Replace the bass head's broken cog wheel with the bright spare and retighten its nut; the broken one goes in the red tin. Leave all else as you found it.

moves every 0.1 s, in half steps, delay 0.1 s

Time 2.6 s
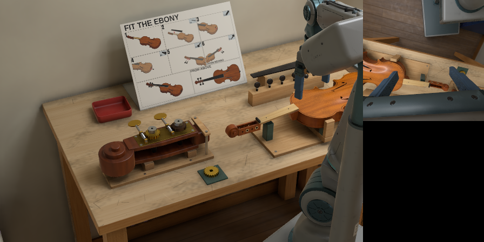C535 R582726604500600499426499433110e599654519

hold
R500494500
R500480500e500482500
R500464500e500464500
R500454500e500456500
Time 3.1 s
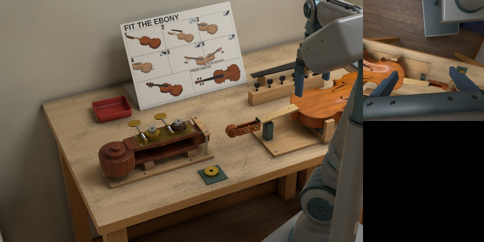C535 R582721604500600500426500433110e599650519

R500450500e502458499
R500454500e500458500
R500464500e498458501
R500478500e498464501
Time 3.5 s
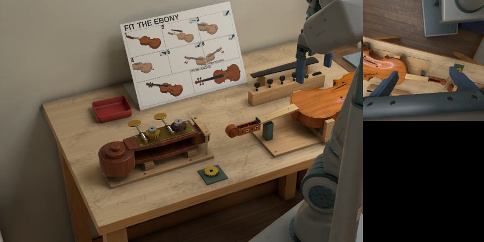C535 R582712604500600500426500433110e599641519

hold
hold
hold
hold
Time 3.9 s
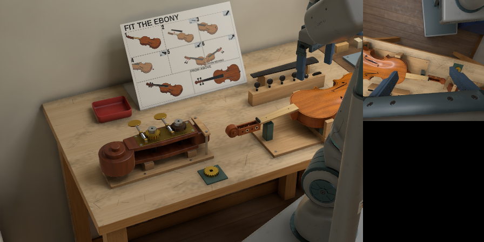C535 R582711604500600499426499433110e599639519

hold
R500500500 B504500500
B517500500
B533500500
B545500500
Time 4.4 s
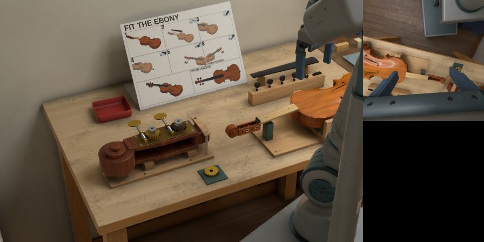C535 R581711605499600500426499433110e597639521

B547500500
B541500500
B528500500
B512500500
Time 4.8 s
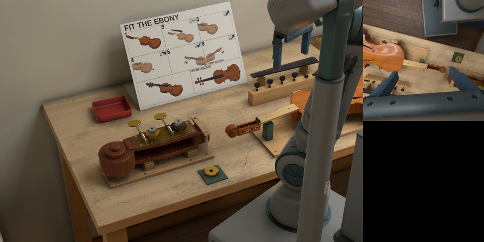C535 R566711621500600499426500433110e583639537

hold
hold
hold
hold
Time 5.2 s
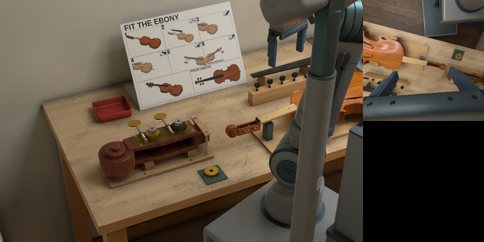C535 R565711622500600500426499433110e583639537

hold
hold
hold
R497500502500504500500
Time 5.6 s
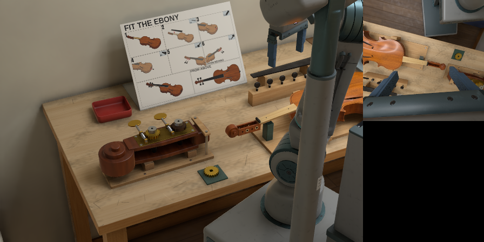C535 R565711622500600499426500433110e583639537

R494500502500508500500
R488502504500512500500
R484502505502516499500
R478504507502522499500
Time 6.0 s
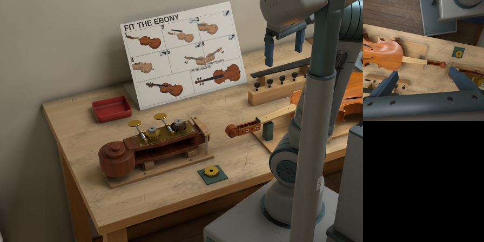C535 R563711623500600500422500438110e581639537

R473504508500528500500e489498508
R469504508501532502500
R464506509503536500500
R462508509502540499500
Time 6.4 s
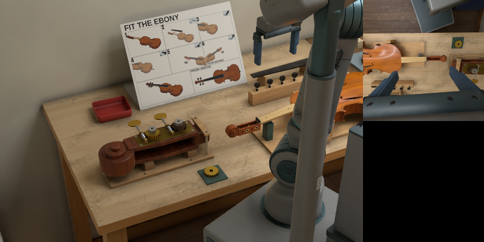C535 R558712625500600501410500456110e578638539

R456510508500544500500
R453510510501548502500
R450512510503550500500
R447514510503554500500
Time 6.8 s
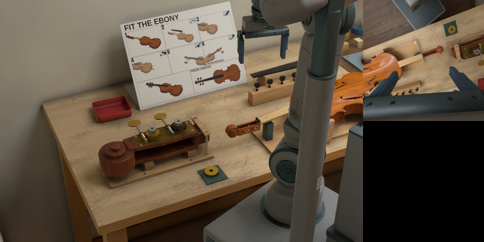C535 R547715627501600501400501494110e569637543

R443516508502556503500
R442518506502560503500
R441520504501562502500
R438522504501562502500
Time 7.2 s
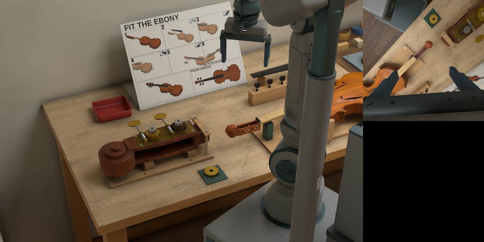C535 R534719628501600502407500537110e562637546

R440524503502564503500
R438526501502564503500
R439528498500564503500
R438530497500566503500
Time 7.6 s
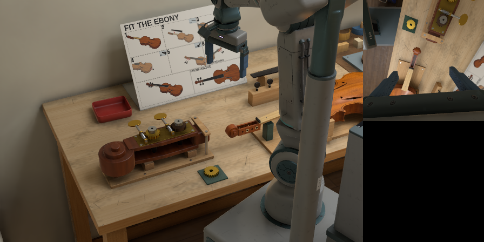C535 R521725629501600502435499576110e554638550

R440530497501566504500
R444530495501564504500
R444532492500562503500
R446532491500560503500
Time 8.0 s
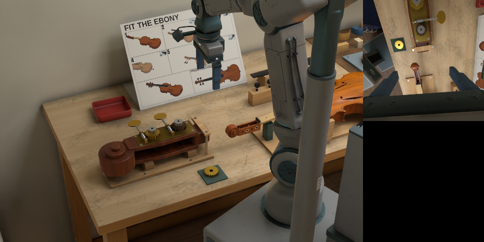C535 R510730628500600502472498596110e547639552

R450532490501558502500
R454530489500556503500
R456530488500554503500
R459530488498550501500
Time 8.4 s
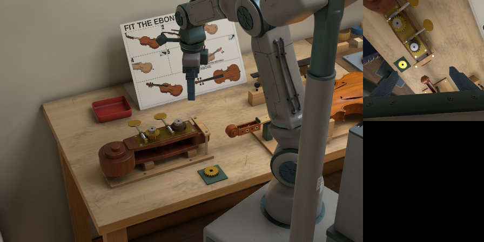C535 R499737626500600502515498599110e539641554

R462528489498546501500
R466526491498542501500e478508507
R470522490500538503500
R477520492500534500500
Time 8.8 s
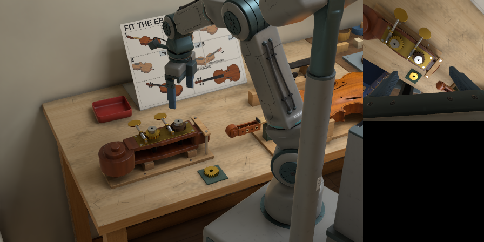C535 R491743623500600500547499588110e532644555

R478518491500528500500
R481516492498524501500
R488512494498518501500e494504505
R492508496500512500500e498502504
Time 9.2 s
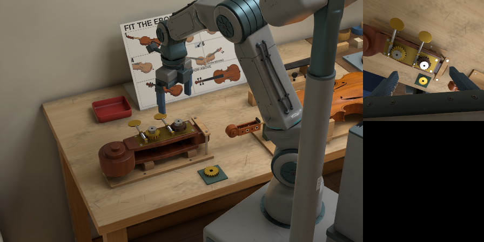C535 R487747622500600500564500577110e528645556

R493504498500508500500
hold
hold
hold
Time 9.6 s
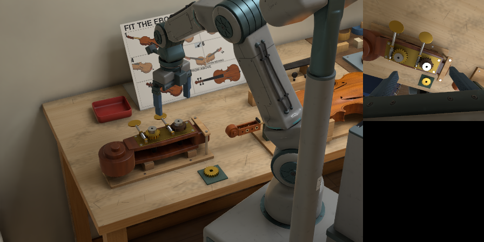C535 R486748621500600500568500574110e527646556

hold
R512524499500514500460
R522548499501528502460
R519562498501534502460
R509562498500532500463e457520502
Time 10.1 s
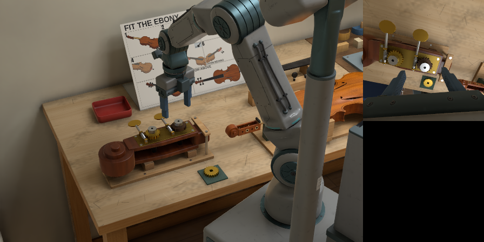C535 R489755621500600500577500564069e526646557

R502550499500520500500e456522498
R499534498e469516498
R503520500e480510500
R500512500e486506498
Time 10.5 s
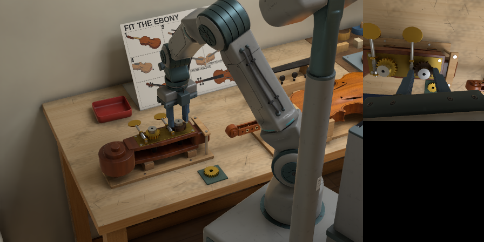C535 R489764621500600500584500554040e518650557

Re492504499
R500500500
hold
R500500500500500500460
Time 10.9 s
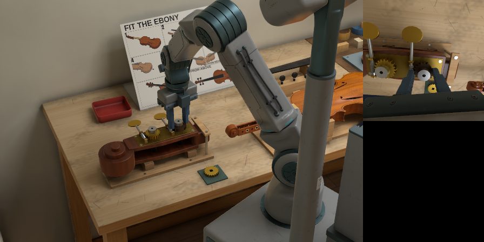C535 R489765621500600500584500554040e516651557

R500500500
hold
hold
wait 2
R500500500500452500500
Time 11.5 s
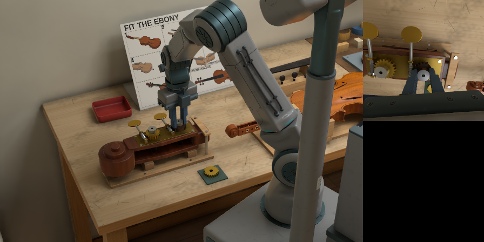C535 R489765621500600500584500554024e516651557

R500500500499404498500
R500500500500384497500
R500500500502382499500
R499500498500382500500
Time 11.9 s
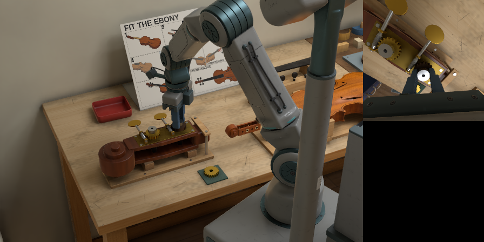C535 R490765621500600500533500595024e520650560

R499500498502384499500
R499500498502384499500
R500500500500384497500
R500500500500384497500
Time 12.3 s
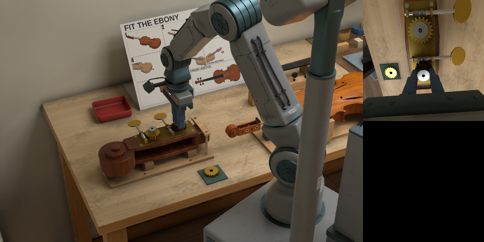C535 R489765621500600501449500586024e525648564

R500500500499384498500
R500500500499384498500
R500500500499384498500
R502500499500384497500
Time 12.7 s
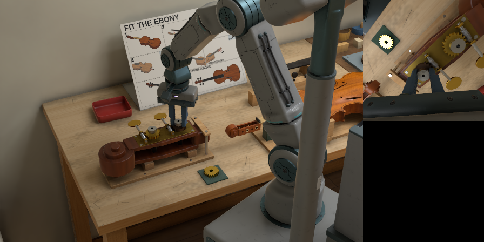C535 R489765621500600500400500506024e531648568

R502500499500384497500
R502500499500386497500
R502500499500386497500
R503500500500384497500
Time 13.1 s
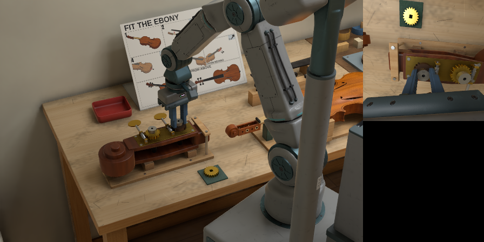C535 R489765621499600500423500437024e534647571

R503500500500384497500
R503500500502384496500
R503500500502384496500
R501500502500384497500
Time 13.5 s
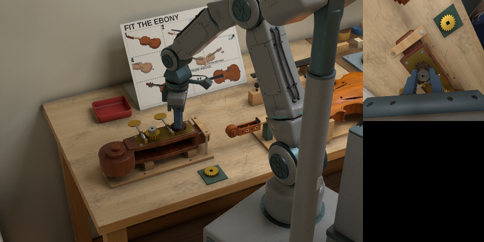C535 R489765620499600500509500400024e538648575

R501500502500384497500
R501500502500384497500
R501500502500384497500
R501500502502384499500
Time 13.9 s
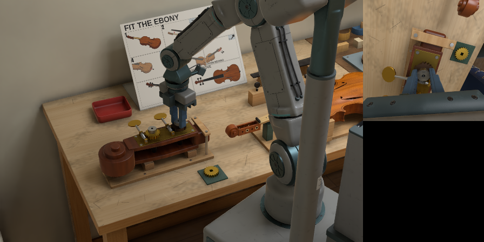C535 R489765620500600500575500434024e541648578

R501500502500384497500
R501500502500384497500
R501502502500384497500
R501502502500384497500
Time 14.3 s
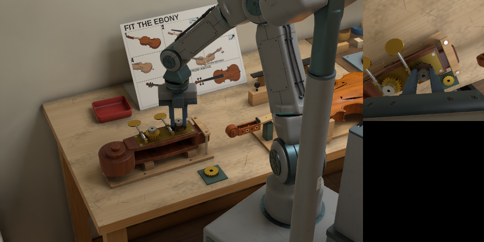C535 R489765620500600500599500514024e546649583

R501502502500388497500
R501502502500412497500e527516532
R501502502500438497511e528518534
R501502502499468498500
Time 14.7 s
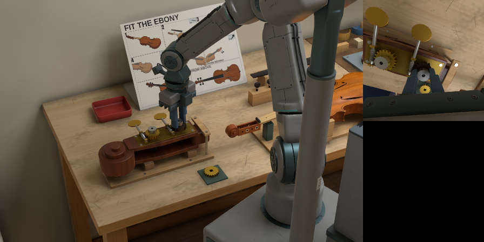C535 R489765620500600500565500576024e551652588

hold
hold
R500500500502508499500
R500500500500548500500
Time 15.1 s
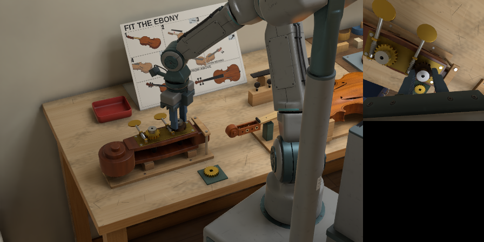C535 R489765621500600500558500582035e553653591

R500500500501590502500
R500498500501612502500
R500498500501616502500
R500500500501616502500
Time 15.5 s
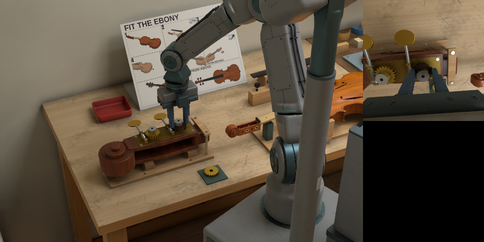C535 R489765621500600500596500529035e550651587

R500500500500616503500
R500498500500616503500
R500498500500614500500
R499500498500614500500
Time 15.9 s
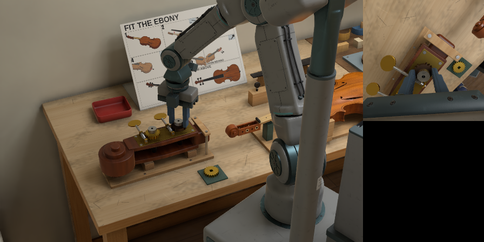C535 R489765621500600500578500438035e543649581

R499500498501616502500
R500498500501616502500
R500500500500616503500
R500500500498616501500
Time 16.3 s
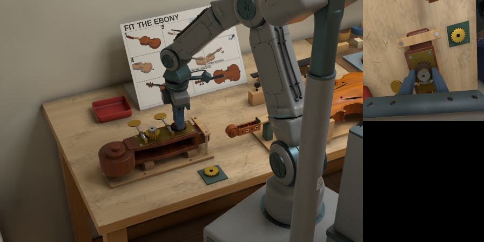C535 R489765621500600500514500401035e540648577

R502500499498616501500
R500500500501616502500
R500500500501614502500
R500498500500614500500
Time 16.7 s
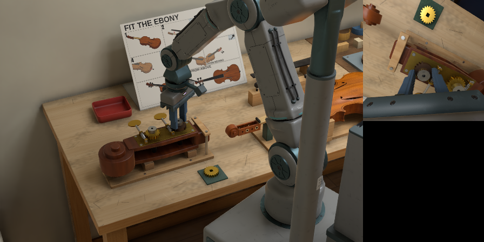C535 R489765621500600500434500425035e536648573

R500498500498616501500
R500500500500616503500
R500500500501616502500
R500500500500616500500
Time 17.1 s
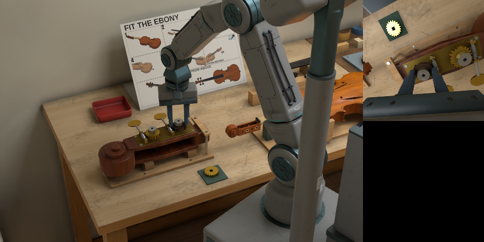C535 R489765621500600500400500501035e532648570

R500500500498616501500
R500500500500616503500
R502500499501616502500
R500500497500614500500
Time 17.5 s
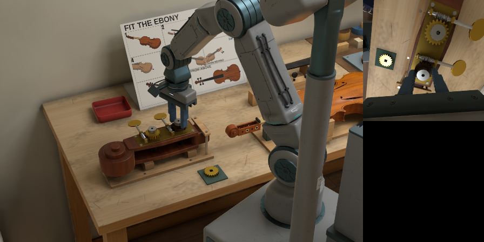C535 R489765621500600500445500584035e527648565

R499500498498614501500
R500500500500616500500
R500500500500616500500
R500500500501616502500
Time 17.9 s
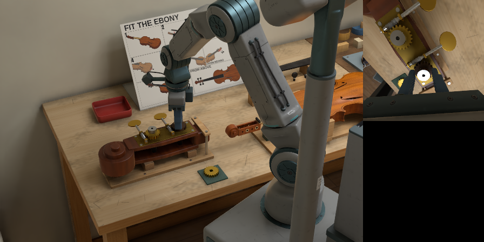C535 R489765621500600500527500596035e522649562

R500500500501612502500
R500500500500590500500
R500500500500562500465
R500500500500532500500
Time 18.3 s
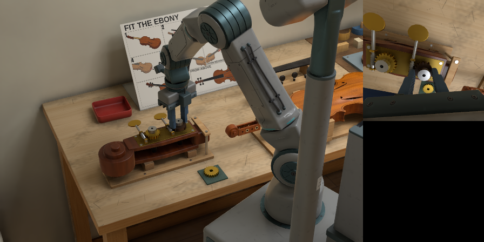C535 R489765621500600500579500562035e519650559

hold
hold
hold
hold
R499500498500452500500
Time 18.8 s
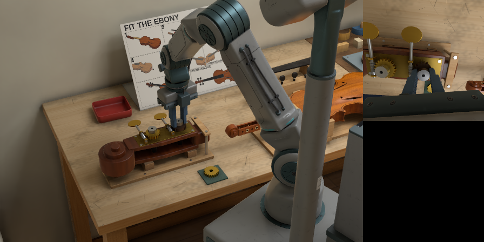C535 R489765621500600500584500554025e518651558

R499500498499404498500
R500500500499384498500
R500500500499382498500
R500500500500382500500
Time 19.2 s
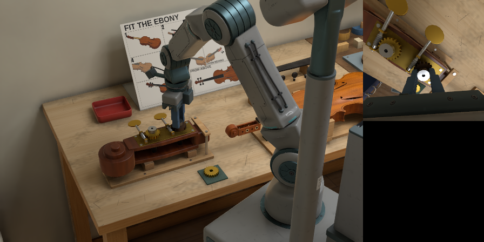C535 R489765621501600500522500598025e523649562

R500500500499384498500
R500500500499384498500
R500500500499384498500
R502500499499384498500
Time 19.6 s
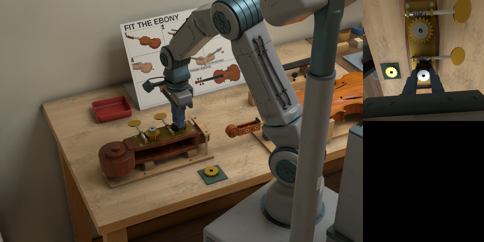C535 R489765621501600500440500580025e527648565

R502500499499384498500
R502500499499384498500
R502500499500384497500
R502500499500384497500
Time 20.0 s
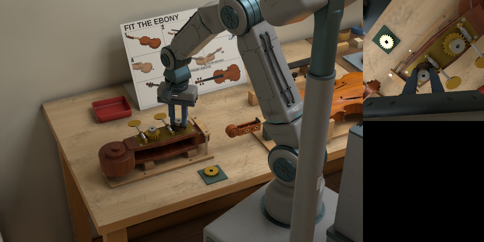C535 R489765621500600500401500517025e531648568

R500500500500384497500
R501500502499384496500
R501500502499384496500
R501500502500384497500
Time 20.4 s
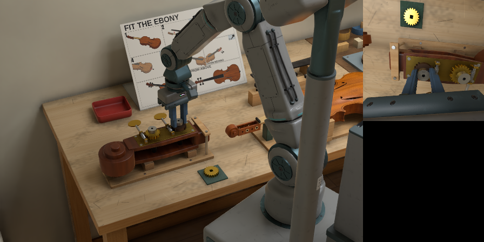C535 R489765620500600500431500428025e535648572

R501500502502384499500
R501500502500384497500
R501500502500386497500
R501500502502386499500
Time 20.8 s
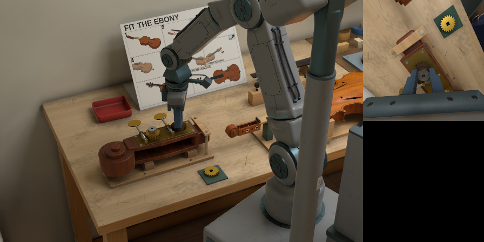C535 R489765620500600500510500400025e539648576

R501500502502384499500
R501502502502384499500
R501502502502384499500
R501502502500384497500
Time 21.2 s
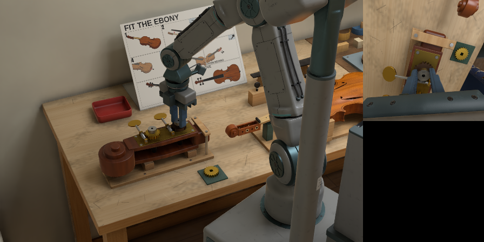C535 R489765620499600500575500434025e542648579

R501502502500384497500
R501502502499384498500
R501502502499384498500
R501502502500384497500
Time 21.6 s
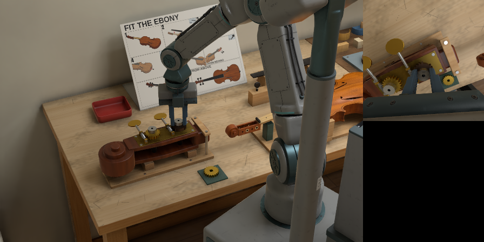C535 R489764620499600499599501514025e547650583

R501502502500390497500
R501502502500412497500e524514532
R501502502500438497510e528518534
R501502502500466500500
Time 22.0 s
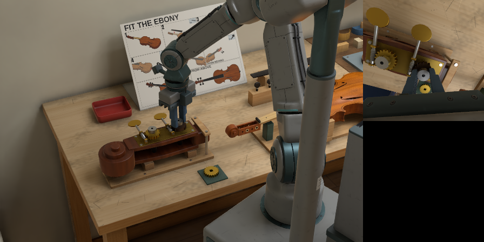C535 R489764621500600500561500579035e554653591

R500502500500496500500
R499500498500546500500
R499500498500592500500
R500500500501614502500
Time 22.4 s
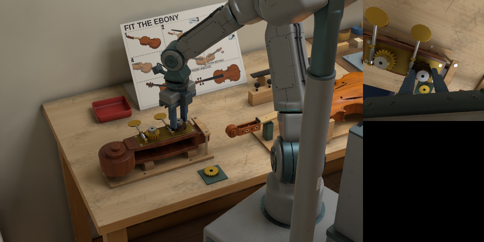C535 R489765621500600499581500558035e552652589

R500498500501616502500
R500498500501616502500
R500500500501616502500
R500500500500616503500
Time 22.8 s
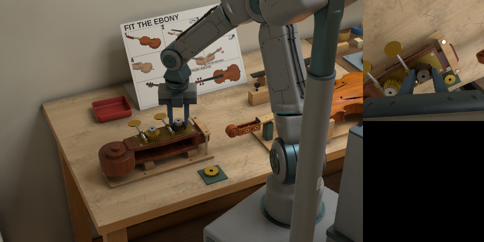C535 R489765621500600500599500486035e548650584

R500500500500614503500
R500500500500614500500
R499500498500616500500
R500498500501616502500
